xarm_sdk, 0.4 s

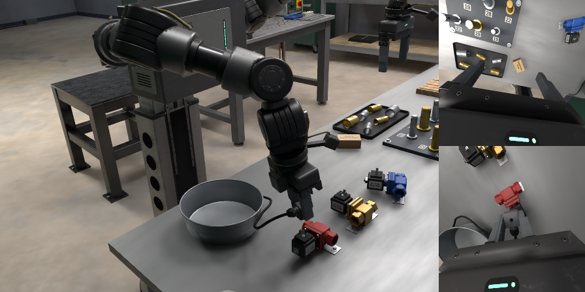R 647 -232 109, 7 21 -98, 94 -33 0, 28. L 552 329 266, 0 0 -100, 0 -100 0, 110. Base. Camera 1058 -805 602, -67 60 -44, 69 72 -8
right.set_servo_cartesian([646.5, -231.6, 108.6, -179.8, -12.7, 70.7])
right.set_gripper_position(213)
left.set_servo_cartesian([551.6, 328.7, 265.9, 180.0, 0.0, 0.0])
left.set_gripper_position(850)
base.move(0.0, 0.0, 0.0)

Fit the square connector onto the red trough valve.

right.set_servo_cartesian([657.4, -259.1, 105.2, -180.2, -15.7, 87.6])
right.set_gripper_position(0)
left.set_servo_cartesian([551.7, 329.2, 265.7, 180.0, 0.0, 0.0])
